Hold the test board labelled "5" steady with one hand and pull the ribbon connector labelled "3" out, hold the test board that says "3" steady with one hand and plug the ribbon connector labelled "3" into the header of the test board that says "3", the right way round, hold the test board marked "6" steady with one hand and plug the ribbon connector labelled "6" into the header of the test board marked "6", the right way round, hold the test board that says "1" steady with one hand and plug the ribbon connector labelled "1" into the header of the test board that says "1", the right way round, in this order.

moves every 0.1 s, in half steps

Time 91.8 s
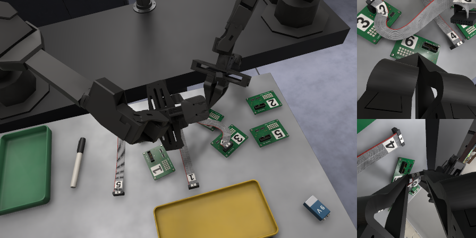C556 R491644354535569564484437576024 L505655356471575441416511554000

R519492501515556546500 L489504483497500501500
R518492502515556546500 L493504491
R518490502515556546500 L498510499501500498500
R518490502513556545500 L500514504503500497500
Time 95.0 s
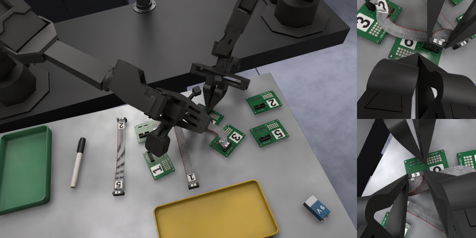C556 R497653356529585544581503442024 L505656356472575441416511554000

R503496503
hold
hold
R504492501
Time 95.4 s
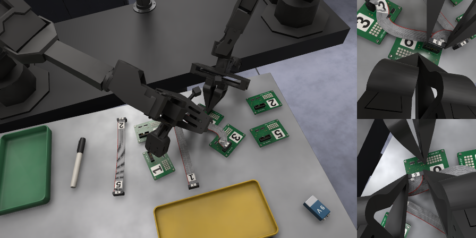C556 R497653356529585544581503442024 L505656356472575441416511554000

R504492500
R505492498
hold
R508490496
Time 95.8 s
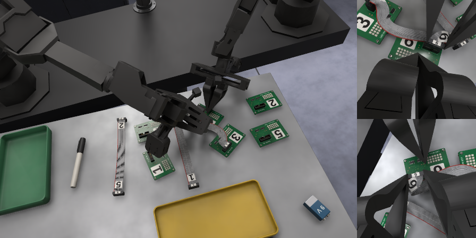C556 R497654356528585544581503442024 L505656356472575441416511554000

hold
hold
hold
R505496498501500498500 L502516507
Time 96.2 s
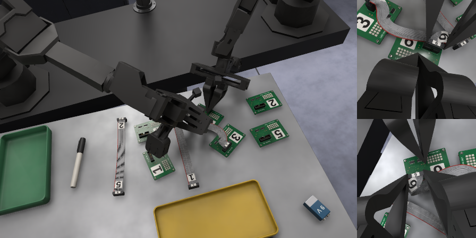C556 R497654356528585544581503442024 L505656356472575441416511554000

R501504498 L504520508503500497500
R498510495497498497500 L505524508
R495516496496498494500 L507526509504500495500
R494526500497500501500 L507528509
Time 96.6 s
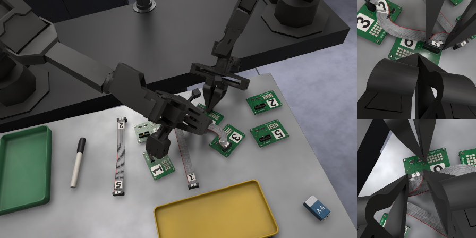C556 R497655356529585544582502442024 L505656355472575440416511554000

R495534502503500510500
R494538504506500517500
R495540502508500520500
R492536499501500513500
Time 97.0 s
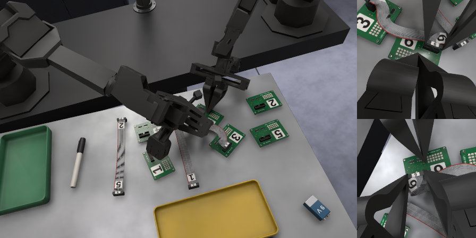C556 R497655356526584547581507442024 L505656355472575440416511554000

R491528495495498502500
R491526497491498497500
R491526501491498497500
R491534501495498502500
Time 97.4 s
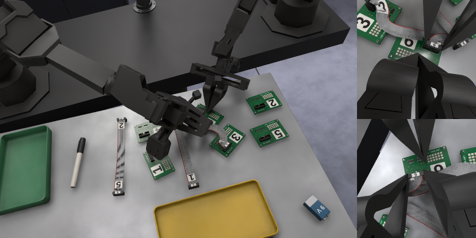C556 R497656356529585545581503442024 L505656355472575440416512554000

R491542501501500509500
R496524500502500507500
R502502501501500503500
R507472498497500497500
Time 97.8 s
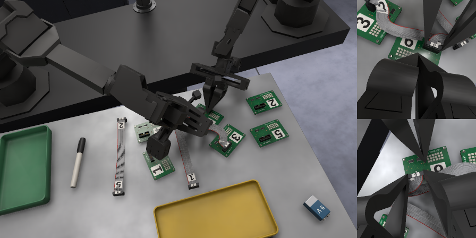C556 R497656356528585545581504442024 L505656355472575440416512554000

R510452495495500492500
R506468496498500495500
R501490496498500499500
R501494498
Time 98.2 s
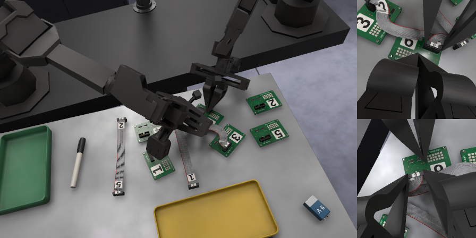C556 R497656356528585545581504442024 L505656355472575440416512554000

R501496498
hold
hold
R501496498500500500512
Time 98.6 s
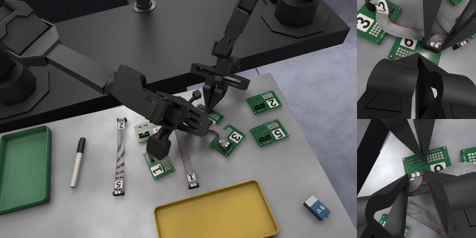C556 R497656356528585545581504442024 L505656355472575440416512554000

hold
hold
hold
R505458498498500495500
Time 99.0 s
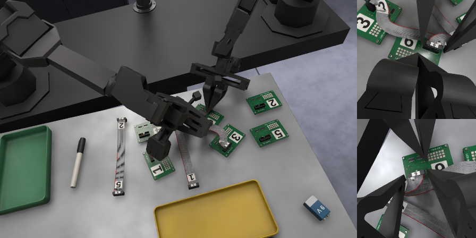C556 R496657356527585545582505442036 L505656355472575440416512554000

R511406500495500490500
R501378479495508483500
R483372443498520476500
R457386401502532471500 L504510506503500497500
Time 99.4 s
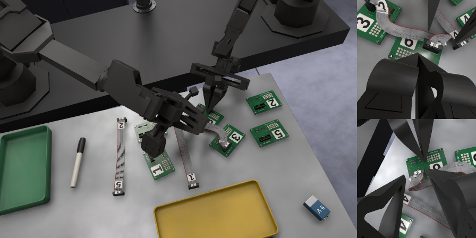C556 R495649353532584545579503439036 L505656355472575440416512554000

R432422366508544473500 L499476502499500502500
R422448354510548474464 L500448504496500505500
R422454358510548474500 L504428512492500510500
R430456372507544475500 L502408507491490518500
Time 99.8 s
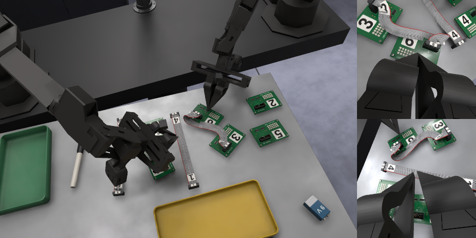C556 R482648333549577541562502422000 L506654357471575441417511554000

R438458390506540479500 L492398493493474531500
R452480416504532482500 L487418478498458540500
R468514448503520491500 L482448468506446543500
R484526475502512494500 L480464461509442546540
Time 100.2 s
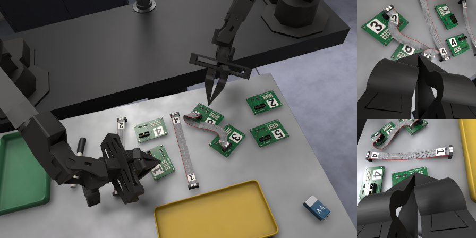C556 R474651321559572535550502413000 L505646355472572436406493533000

R495520490 L480476456511440545500
R499516497 L482488457511440545500
L482486457511438547500
L480484456508438548500
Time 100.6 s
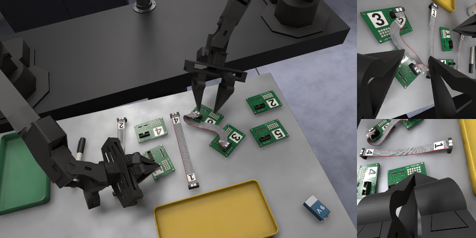C556 R474654320560572535548502413000 L503645349478571433405468498040

L480484456508438548500
R501494498501500498500 L481484454505440549500
L481484454505440549500
L481484454505440551500
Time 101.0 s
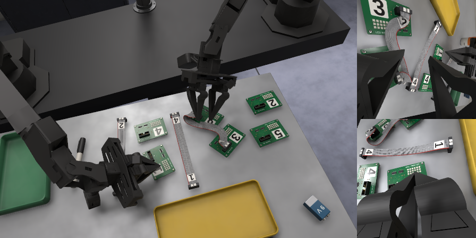C556 R474654320560572535548503413000 L501645342483569430423446465040

L481482454503440550500
R501492496 L482482455502438552500
L482482455500440553500
L482482455500440553500
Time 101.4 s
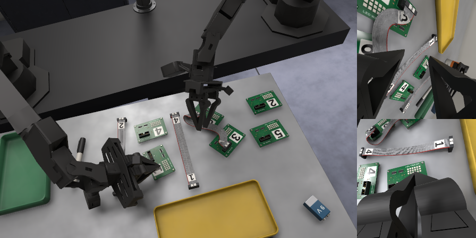C556 R474654321560572536548503413000 L499645336488568427457430442040

L482480455498442552500
L485480454498442552500
L487480455497442554500
L489480453495442556500
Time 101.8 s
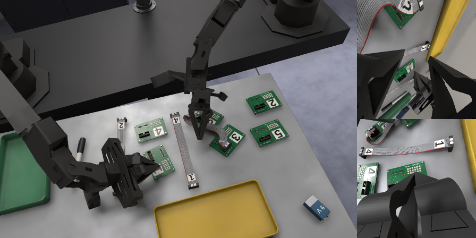C556 R474654321560572536548503413000 L497644330493566425499425434040

L492480452494440557500
L495480451492440557500
L493478450492442557500
L492478452490444556500
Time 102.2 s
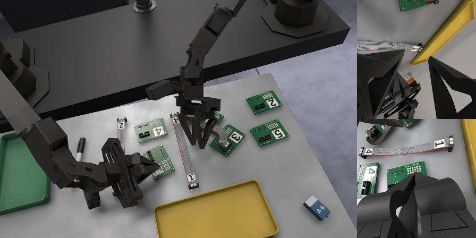C556 R474654320560572536548503413000 L496644324499563422542430443040

L491478454490444556500
L491478456487444557500
L491478456487446557500
L492478457485446558500
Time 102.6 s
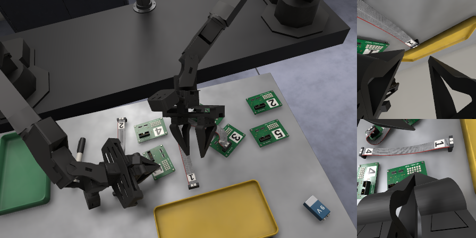C556 R474655320560572536548503413000 L494643318504560420576447464040

L493478455485448558500
L493478455483448558500
L494478457484452556500
L496482460483456551500
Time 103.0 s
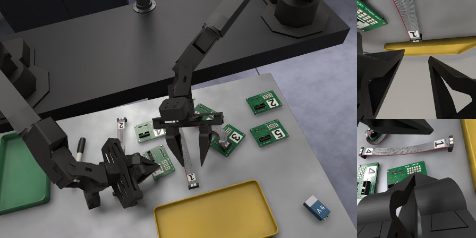C556 R474655320560572536548503413000 L493643312509557418596473491040

L497488463485462546500
L500498466488470534500
L503508469492480521500
L505508476
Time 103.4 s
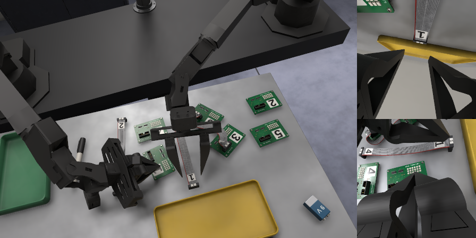C556 R474655320560572536548503413000 L493646308512556418599489507040

L504500482
hold
hold
hold
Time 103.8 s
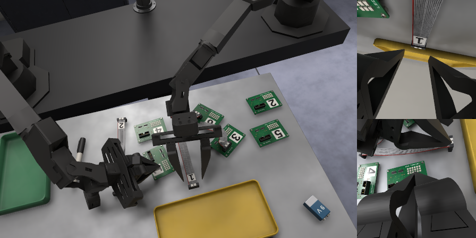C556 R474655320560572536548503413000 L493648307512556418599489508040

L500486487
L501494485497498503500
L500500483
L501502481496500505500
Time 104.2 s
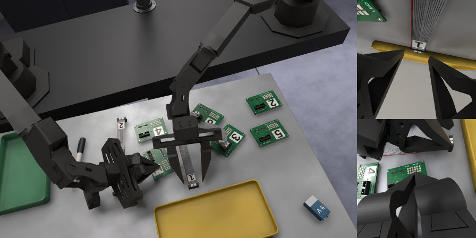C556 R474655320560572536548503413000 L493651306513556418599489508040

L500496483
L499490485
hold
hold
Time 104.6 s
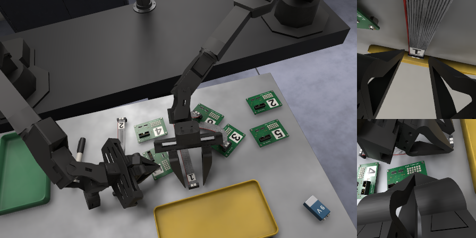C556 R474655320560572536548503413000 L494653305512557419599490508040

hold
hold
L495476490494500504460
hold
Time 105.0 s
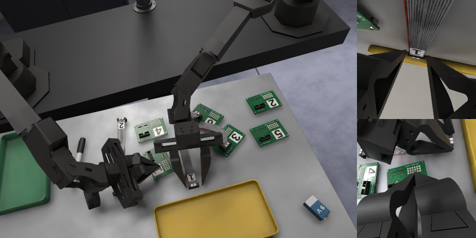C556 R474655320560572536548503413000 L494653305512557419599490508024

hold
L496476492
hold
hold
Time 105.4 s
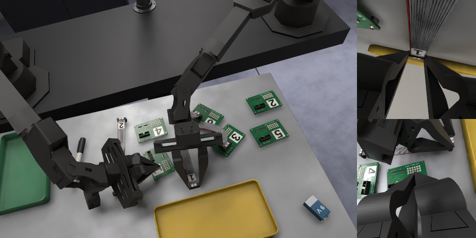C556 R474655320560572536548503413000 L494653305512556418599490508024

R498496495 L496420494492500505500
R495502492 L493374495488504509500
R501504492500500496500 L483366506491522507500
R508504495500500496500 L468368518493544508500
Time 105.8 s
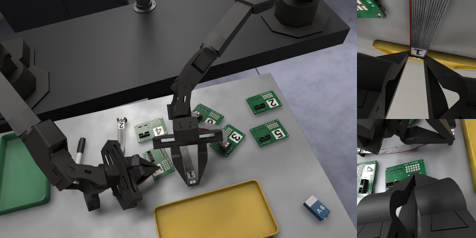C556 R473656320560571536549503413000 L493648306508557418599489503024

R510506497 L453394530495564509500
R507506498499500497500 L446420536495576507500
R503508499498500499500 L444430537495578507500
R498508499499500502500 L446428536495576509500
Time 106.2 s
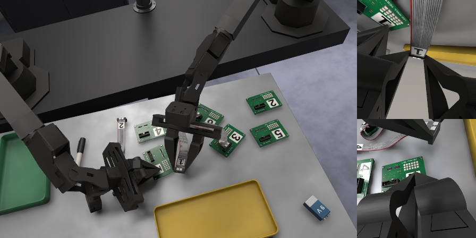C556 R474658320560571536549503413000 L485647313477561424592488462024

R498506499 L453426530494564511500
L460422522493554512500
L465422515493546512500
L464428512495544513500
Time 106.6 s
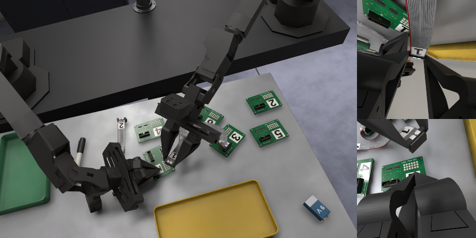C556 R474658320560571536549503413000 L479647317454563437574488434024

L461448518500548511500
L455468524505554508500
L451476529505560508500
L450490533508564507500
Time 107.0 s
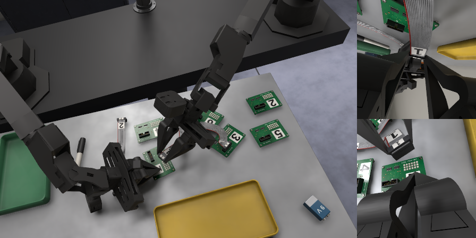C556 R474658320560571536549503413000 L472646322437564456550490414024

L452490531506560507500
L461486526506552507500
L470492517502536505500
L482502508500522504500
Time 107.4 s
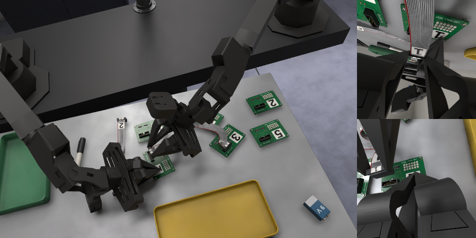C556 R474658320560571536549503413000 L467648327428565477525494403024

L491500501499512504500
hold
L496482494
L496478492
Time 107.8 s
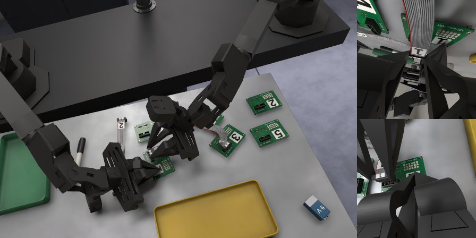C556 R474658320560571536549503413000 L466651328427565480522495403024

hold
hold
hold
L490482498498500506500
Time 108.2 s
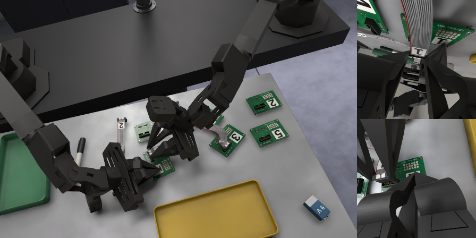C556 R474658320560571536549503413000 L466651328427565480522495403024

L487486501500502504500
L484488503500502504500
L485488501
hold
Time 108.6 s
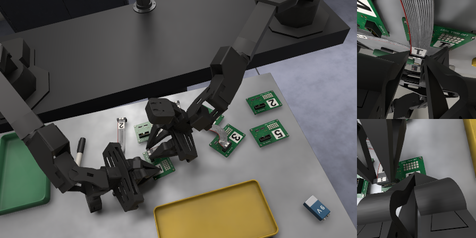C556 R474658320560571536549503413000 L465653328426565482521497402024

hold
hold
hold
L494476500
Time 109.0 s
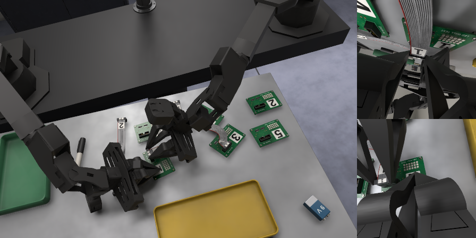C556 R474658320560571536549503413000 L465653328426565482521497402024

L496476500
L498486499
L501498498
L501498496
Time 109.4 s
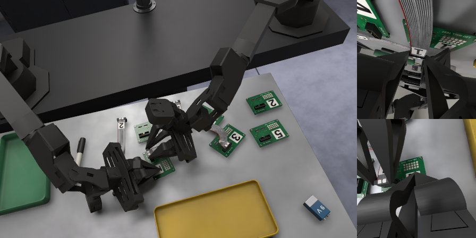C556 R474658320560571536549503413000 L465653329426564482521496402024

hold
L502494494
hold
hold
